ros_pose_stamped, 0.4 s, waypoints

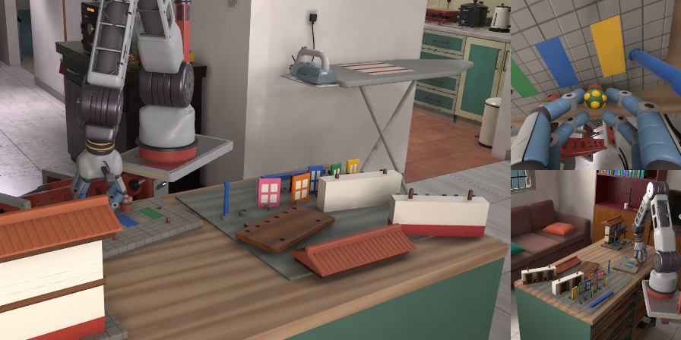R 368 -406 42, -20 14 -97, -57 -82 0, 26, tips 18 -21 147, 18 20 146, -18 16 145, -18 -18 145. Base. Camera 1217 -1428 603, -39 86 -34, 90 43 5
pose: {position: {x: 0.3679, y: -0.4061, z: 0.0416}, orientation: {x: -0.946, y: 0.299, z: 0.118, w: 0.036}}
gripper: {position: 0.0259}
thumb: {thumb_x: 0.0183, thumb_y: -0.0215, thumb_z: 0.1465}
index: {index_x: 0.0184, index_y: 0.0204, index_z: 0.1464}
middle: {middle_x: -0.0184, middle_y: 0.0162, middle_z: 0.1448}
ring: {ring_x: -0.0184, ring_y: -0.0178, ring_z: 0.1447}
base: {forward: 0.0000, left: 0.0000, turn_left: 0.000}

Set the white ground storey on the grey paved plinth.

pose: {position: {x: 0.3676, y: -0.4054, z: 0.0671}, orientation: {x: -0.946, y: 0.299, z: 0.118, w: 0.036}}
gripper: {position: 0.0433}
thumb: {thumb_x: 0.0183, thumb_y: -0.0298, thumb_z: 0.1466}
index: {index_x: 0.0184, index_y: 0.0297, index_z: 0.1464}
middle: {middle_x: -0.0184, middle_y: 0.0290, middle_z: 0.1458}
ring: {ring_x: -0.0184, ring_y: -0.0287, ring_z: 0.1456}
base: {forward: -0.0001, left: 0.0000, turn_left: 0.000}
